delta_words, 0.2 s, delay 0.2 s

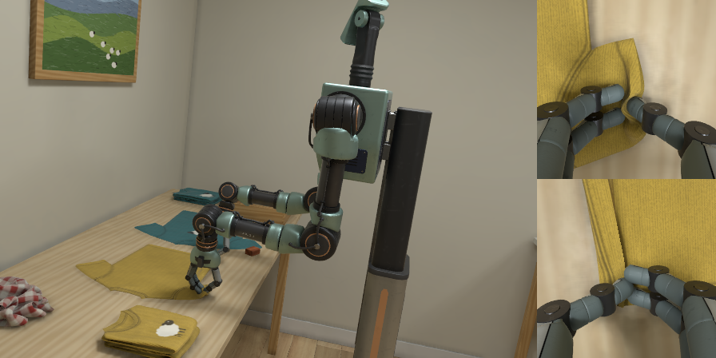R -122 630 1666, -15 94 -29, -95 -6 29, 0, tips 0 -3 137, 12 6 141, -12 8 141. L -118 631 1397, 1 98 21, 96 5 -26, 1, tips 0 9 142, 12 -10 144, -12 -8 142. Base. Camera 646, 2 19 98, 99 -12 0

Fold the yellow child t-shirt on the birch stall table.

R left 4 down 2 away 1 tipaway 0t500507498i500493499m500491499 L left 4 down 2 away 1 tipaway 0 close 1t500495499i500504499m500502501 B500500500
